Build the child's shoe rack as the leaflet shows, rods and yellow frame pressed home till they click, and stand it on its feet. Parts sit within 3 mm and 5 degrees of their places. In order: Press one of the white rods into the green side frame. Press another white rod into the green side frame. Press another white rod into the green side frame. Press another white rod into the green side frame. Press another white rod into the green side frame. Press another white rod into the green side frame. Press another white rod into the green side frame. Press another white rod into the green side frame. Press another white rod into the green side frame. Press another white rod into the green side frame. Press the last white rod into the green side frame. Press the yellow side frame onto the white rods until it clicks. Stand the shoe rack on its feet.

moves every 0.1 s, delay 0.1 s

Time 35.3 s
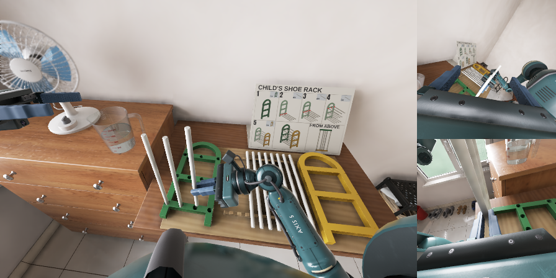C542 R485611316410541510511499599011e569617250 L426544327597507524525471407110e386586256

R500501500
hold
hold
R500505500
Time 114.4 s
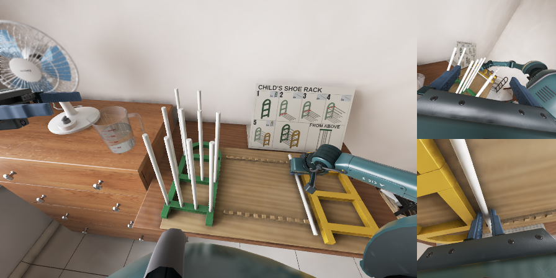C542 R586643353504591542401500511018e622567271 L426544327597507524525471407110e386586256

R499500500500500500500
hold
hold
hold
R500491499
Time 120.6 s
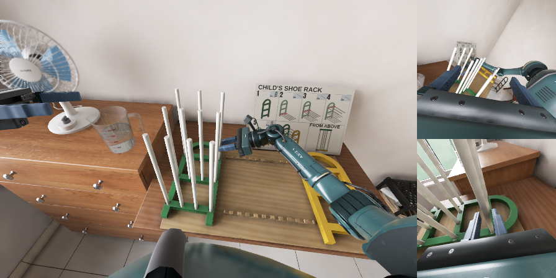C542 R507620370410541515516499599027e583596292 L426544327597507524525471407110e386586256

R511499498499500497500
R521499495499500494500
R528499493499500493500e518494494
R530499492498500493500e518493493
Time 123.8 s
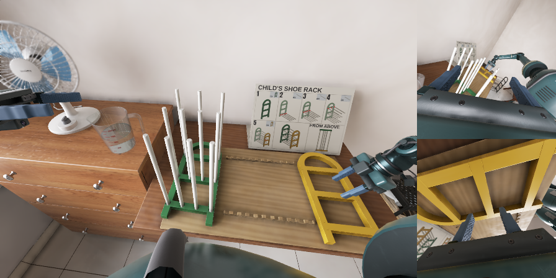C542 R610630328458591505488500401057e628535265 L426544327597507524525471407110e386587256

R502526497
R502525497500499500492
R501520498
R500515499
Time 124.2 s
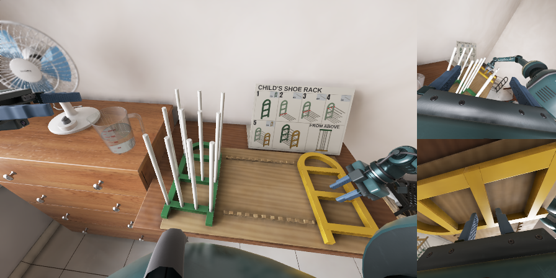C542 R610640326458591505489500401037e629545263 L426544327597507524525471407110e386587256

R500508500
hold
R500500501
R500500501500501500464
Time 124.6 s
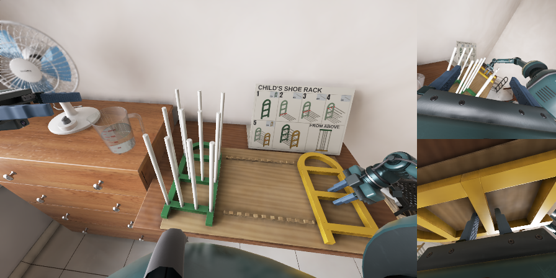C542 R610644326458591505489500401037e628551262 L426544327597507524525471407110e386587256

hold
hold
hold
hold
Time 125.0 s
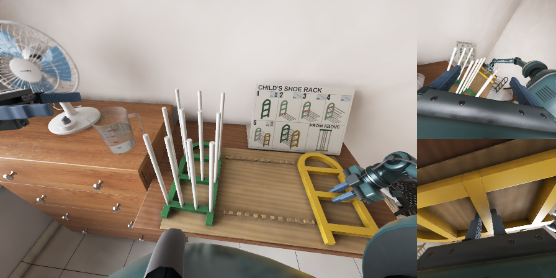C542 R610644326458591505488500401022e628551262 L426544327597507524525471407110e386587256

hold
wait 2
R500490500
R497480500
R486472503
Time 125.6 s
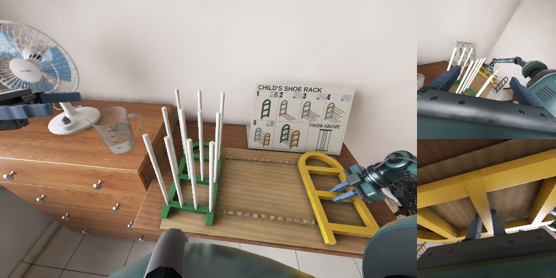C542 R610641326458591505488500401022e628549262 L426544327597507524525471407110e385587255

R475470504
R471467505e494459512
R472464504e493460508
R474461504e492463504
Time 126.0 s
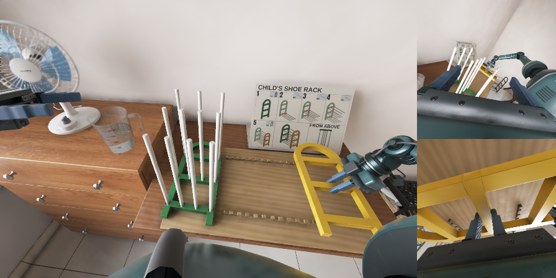C542 R601628328458591505488500401022e627533266 L426544327597507524525471407110e386586256

R476459504
R477459503
R477457503
R476455504
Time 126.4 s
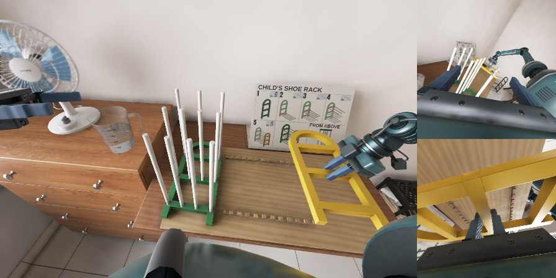C542 R589609329458591505487500401022e623514267 L426544327597507524525471407110e386586256

R475454504
R474454504
R473454504501501500500
R472454504
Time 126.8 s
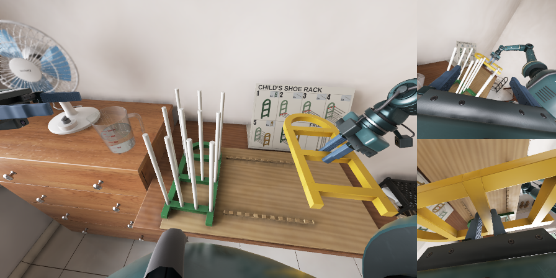C542 R580592331458591505487500401022e619505266 L426544327597507524525471407110e386586256

R470454504
R467455504
R464457505500500501500
R461459506
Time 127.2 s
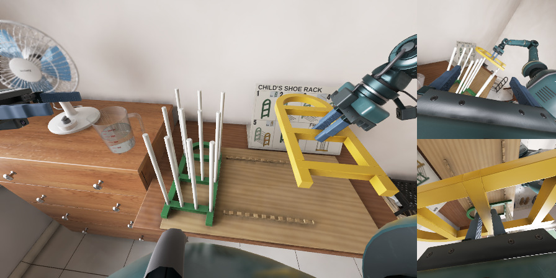C542 R567573333459591506486500401022e612494264 L426544327597507524525471407110e386586256

R459462506e485486507
R456466506e491495511
R454471506500501501500e495502517
R453477507e493503522
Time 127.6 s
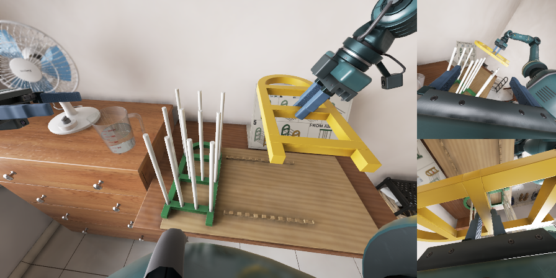C542 R549558335459591506486500401022e606488267 L426544327597507524525471407110e386586256

R451482508e489502526
R450487508e485503529
R449491508e480501529
R451496507501501501500e478501529
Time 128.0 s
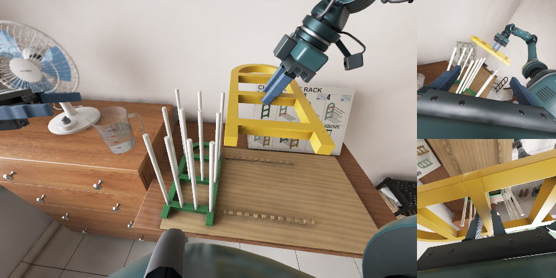C542 R529551339459591506485500401022e601489278 L426544327597507524525471407110e386586256

R451500507e476503530
R453503507e475505529
R454504507e474509530
R455505507e475513531
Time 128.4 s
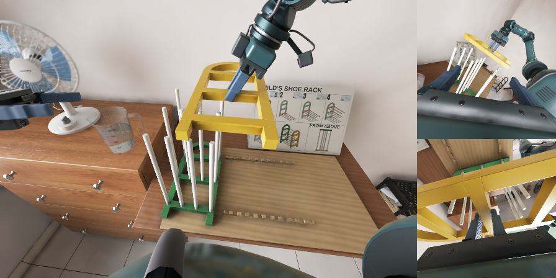C542 R508551342459591507485500401022e590489290 L426544327597507524525471407110e386586256

R457507507500501500500e480527536
R464507505e487539538
R473505505e491550537
R483502504500501501500e495546528
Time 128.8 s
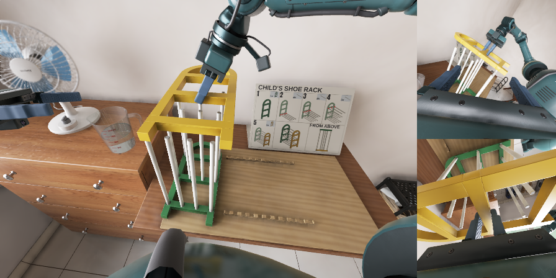C542 R491554344459591507484500401022e581500305 L426544327597507524525471407110e386587255

R493500503e498529515
hold
hold
hold
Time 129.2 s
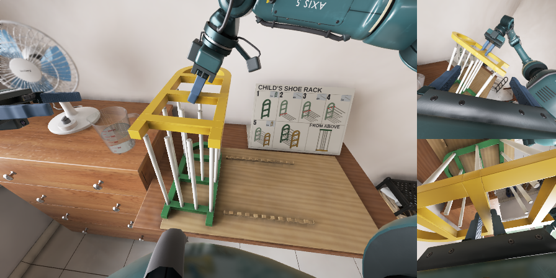C542 R488554345459591507483500401022e580513313 L426544327597507524525471407110e386586256

hold
R501500499
R503500499 B500503500
R507500499 B501506500
R509499499 B503509500
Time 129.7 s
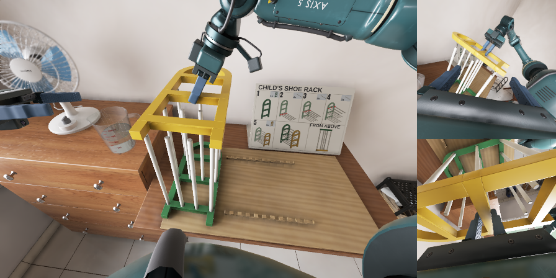C542 R489555345459591507484500401022e580513312 L426544327597507524525471407110e386586256

R511499499 B504512500
R513500499 B504513500
R514500498 B504514500
R514499498 B504514500
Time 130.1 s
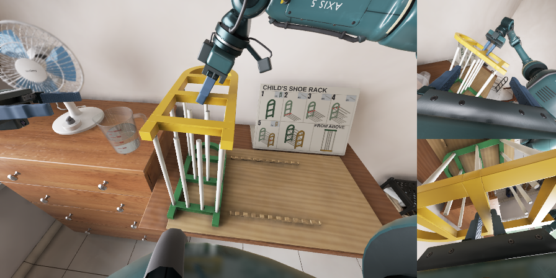C542 R494555344459591507484500401022e585513310 L426544327597507524525471407110e386586255

R513499499 B504513500
R512500499e511505496 B503512500
R511500499 B503510500
R508500499 B502507500
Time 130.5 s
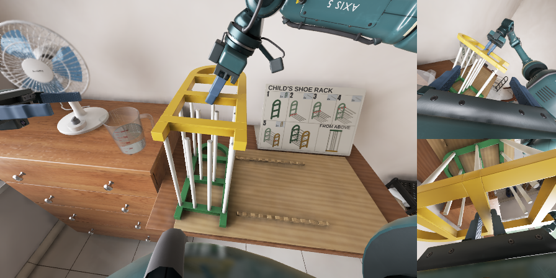C542 R499554344459591507484500401022e590514308 L426544327597507524525471407110e386586255

B501504500
R502500500
hold
hold
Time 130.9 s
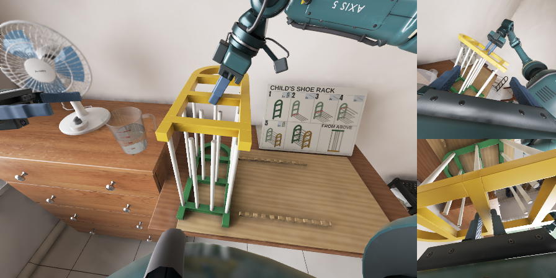C542 R501554344459591507484500401022e591514308 L426544327597507524525471407110e386586256

hold
hold
R498504500
R495508500e497498501
R494511501e496496501
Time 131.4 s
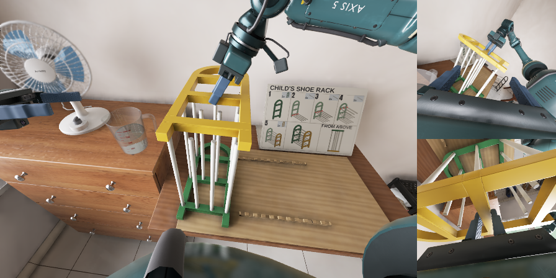C542 R501555344459591507484500401022e591515308 L426544327597507524525471407110e386586256

R494509501e496495500
R497508500e498496499
R499507500e500496498
R500507500e500496498
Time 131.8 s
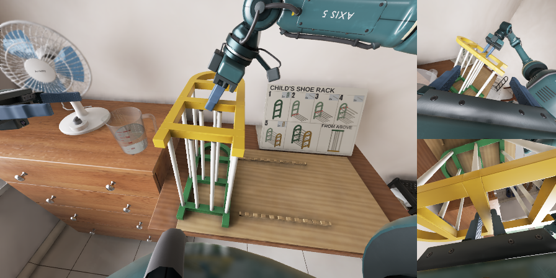C542 R499559344459591507484500401022e589513308 L426544327597507524525471407110e386586256

R500509500e500497499
R500511500e500498499
R500510500e499497499
R500511500e499497499
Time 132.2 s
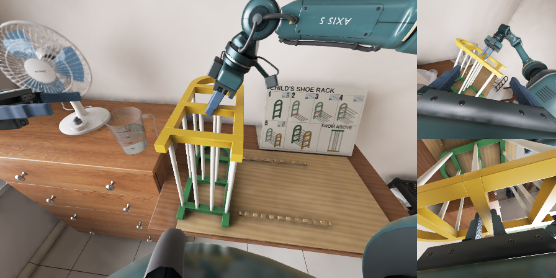C542 R499563344459591507484500401022e589512308 L426544327597507524525471407110e386586256

R500512500500500499500e497497500
R500516500500500498500e496498501
R500521500e496499502
R500524500499500497500e495498502
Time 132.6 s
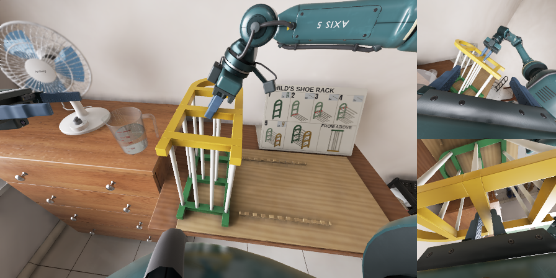C542 R498565344459591507484500401022e588510308 L426544327597507524525471407110e385586256

R500526500e494500503
Re495502503
R500525500
R500518500499500498500e496498501
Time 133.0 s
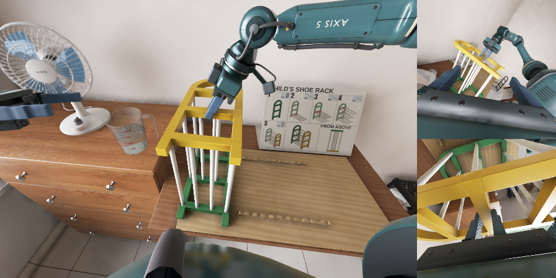C542 R498566345458591508484501401022e588508307 L426544327597507524525472407110e385587257

R500510500e496493498
R500504500499500499500e497494498
R499499500499500500500e499496498
R499494500
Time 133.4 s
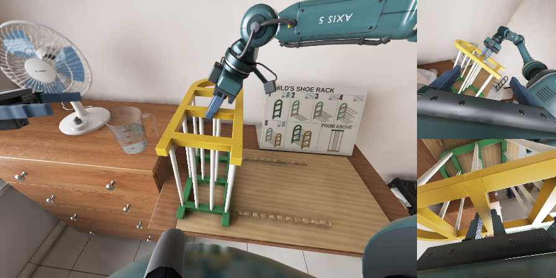C542 R499565344458591508483501401022e587505305 L426544327597507524525471407110e386586256

R499491500
R500491500500500501500
hold
hold
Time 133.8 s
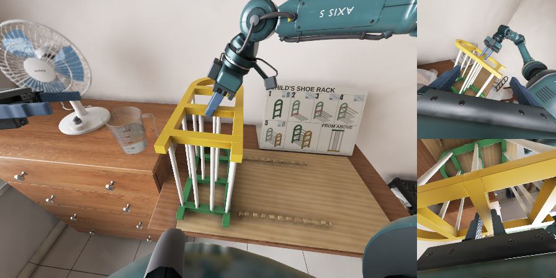C542 R499563344458591507484500401022e587504304 L426544327597507524525471407110e386586256

hold
hold
R503485494503497500500
R506470488506495499500
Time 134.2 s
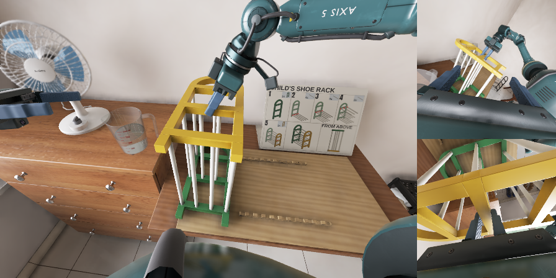C542 R499563344458591507483500401022e587504304 L426544327597507524525471407110e386586256

R510458482510492499500e515487482
R512459478513489499500e520491479
R516468478515487500500
R518482478515487501500
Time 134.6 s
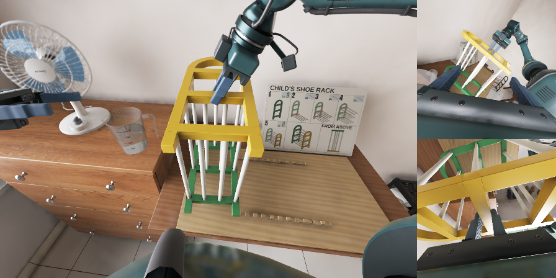C542 R503547336458590516498516401022e596499295 L426544327597507524525471407110e386586256

R521489479514487501500
R524492480514487502500
R527494482515488502500
R529497483515488503500
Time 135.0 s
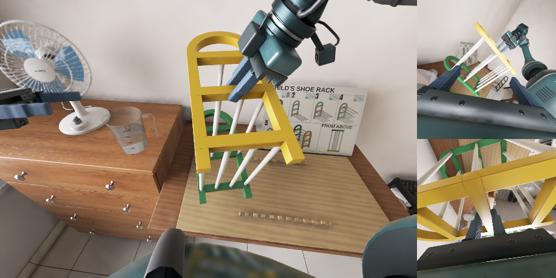C542 R511543328454585524514534407022e606503288 L426544327597507524525471407110e386586256

R531499484514487504500
R533502486514487504500
R535505489514488505500
R537507491514488506500
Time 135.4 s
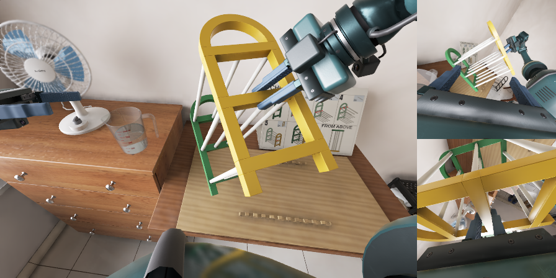C542 R523543322444577531528553420022e621519275 L426544327597507524525471407110e386586256

R538510492514488507500
R538512494514488507500
R535515497514488508500e502559458
R533517499514487509500e496551459
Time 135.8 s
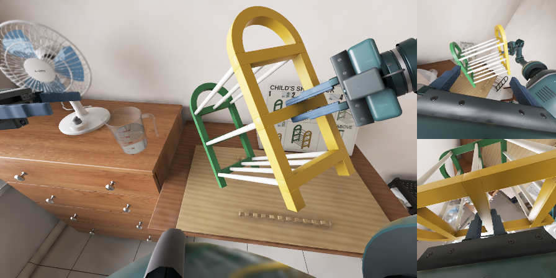C542 R539548318431565533536570438022e629546259 L426544327597507524525471407110e385586256

R532520502514488509500
R530521504513488510500
R526523507512488510500
R523525508512488511500
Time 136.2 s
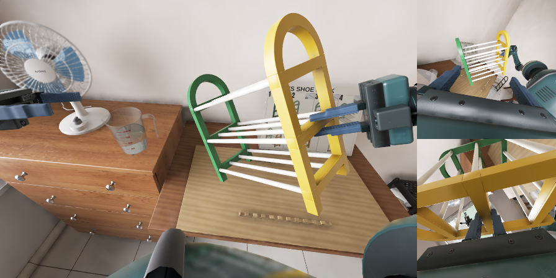C542 R552556319418549528536584459022e627565244 L426544327597507524525471407110e386586256

R520527511512488512500
R518528513511488512500
R517530514510488512500
R518532515510489513500
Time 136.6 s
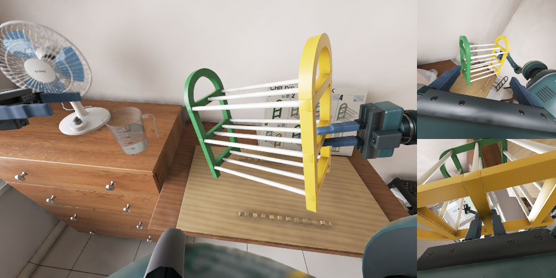C542 R561568323407532517528594478022e624573243 L426544327597507524525471407110e386586256

R517534517510489514500
R517536518509489514500
R515537519508488514500
R511535518506489514500
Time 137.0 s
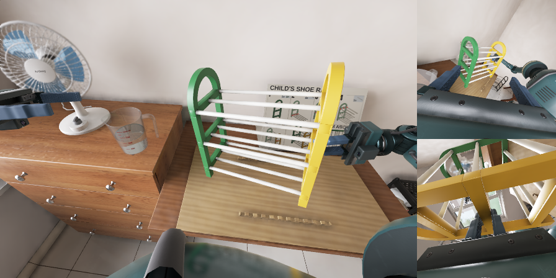C542 R569583330401513501513599493022e621578254 L426544327597507524525471407110e386586255

R505521512504494510500
hold
R499497500502501503500
hold
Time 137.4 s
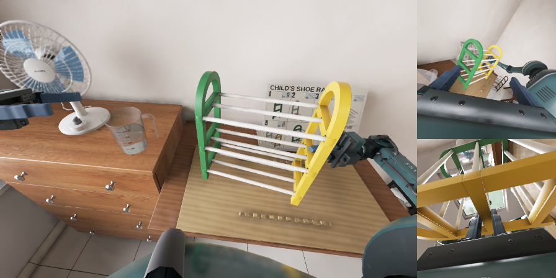C542 R572593335400503491503600498022e615583266 L426544327597507524525471407110e386586255

hold
hold
hold
R500508499
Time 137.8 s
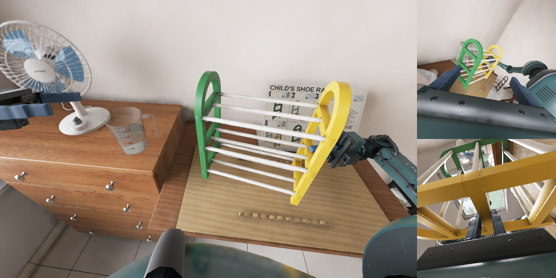C542 R572593335400503491503600499022e615583266 L426544327597507524525471407110e386586255

R500519499
R500522499500500504500
R500517500501500504500
R499513500
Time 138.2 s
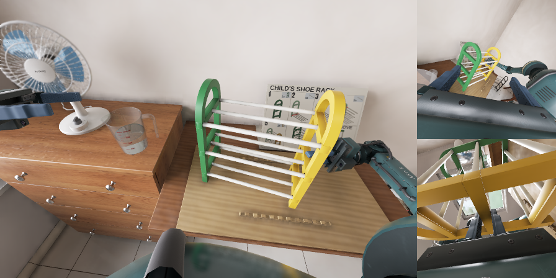C542 R572600335400502491502600498022e613586267 L426544327597507524525471407110e386586255

R499509500
R499506499
R500504499
hold
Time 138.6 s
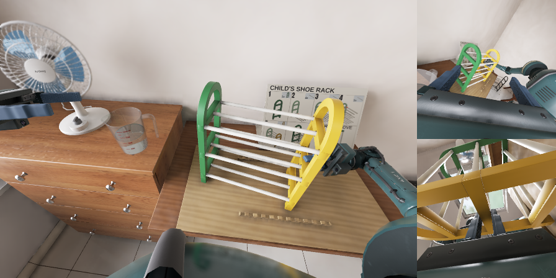C542 R572604335400499491499600500022e611588268 L426544327597507524525471407110e386586256

R500501500499500500500
hold
R499500500
R499500500499500499528
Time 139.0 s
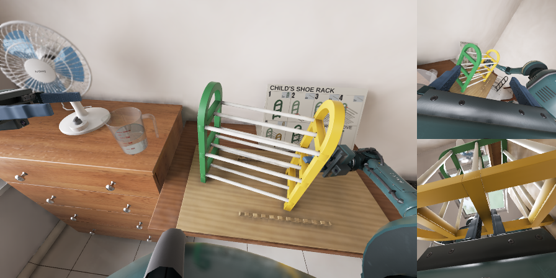C542 R572605335400499491499600500022e610588269 L426544327597507524525471407110e386586256

hold
hold
hold
hold
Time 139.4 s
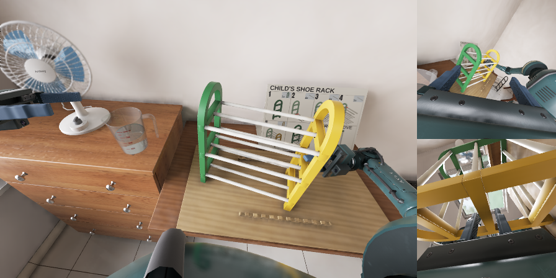C542 R572605335400499491500600500041e611588268 L426544327597507524525471407110e386587256

hold
R502500500500500500515
R508498501
R517496502500500500530
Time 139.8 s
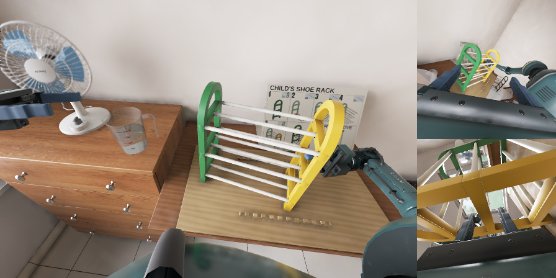C542 R572605335400500491500600499055e611588269 L426544327597507524525471407110e386587256

R528493502
R533492502500500500537
R526493502
R514496502
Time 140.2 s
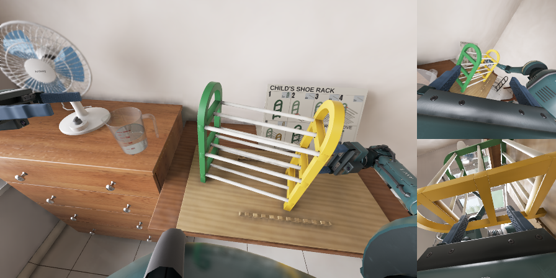C542 R582602336400500492500600499091e612585272 L426544327597507524525471407110e386586256

R508498501e502494506
R507499501500499500500e504490506
R507498501e506487506
R507498501e506486505
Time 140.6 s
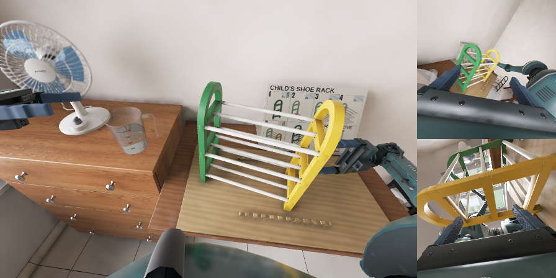C542 R587601337400500491500600499110e613581276 L426544327597507524525471407110e386586256

R507497501e506483506
R504497502500499500500e506480510
R505498502e505477512
R510499501500501500500e504477509
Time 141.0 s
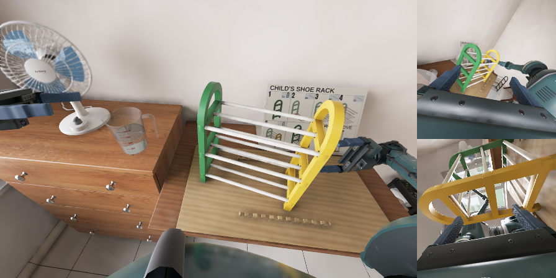C542 R590600337401499490499600499110e615574279 L426544327597507524525471407110e386586256

R510499499500502499500e505485505
R505500499500501499500e502494501
Re500499500
hold
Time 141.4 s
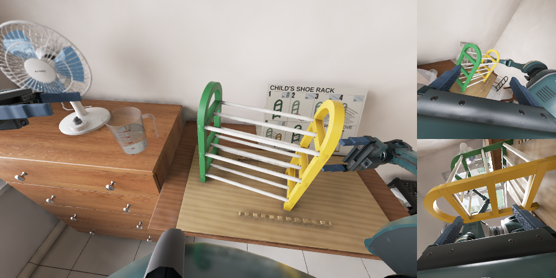C542 R593600337400500492500600499110e617568281 L426544327597507524525471407110e386586256

hold
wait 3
R499500500
hold
hold
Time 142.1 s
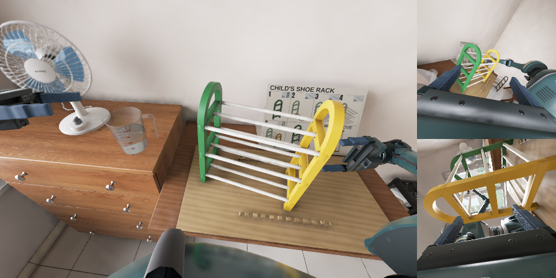C542 R593600337400500491500600499110e617568281 L426544327597507524525471407110e386586256

hold
hold
hold
hold
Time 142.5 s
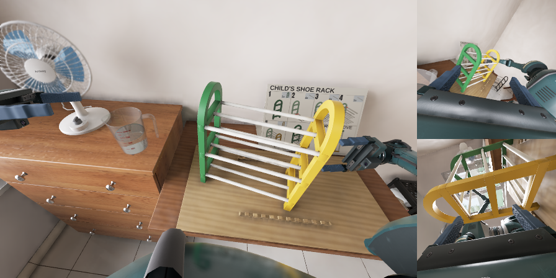C542 R593600337400500491500600499110e617568281 L426544327597507524525471407110e386586256

hold
hold
hold
hold
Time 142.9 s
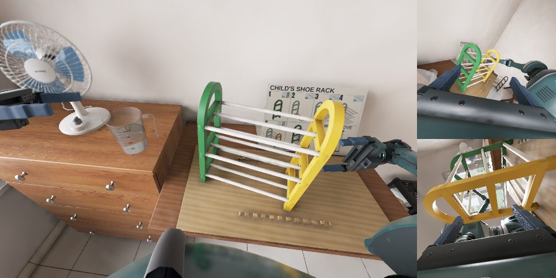C542 R593600337400500491500600499110e617568281 L426544327597507524525471407110e386586256

done
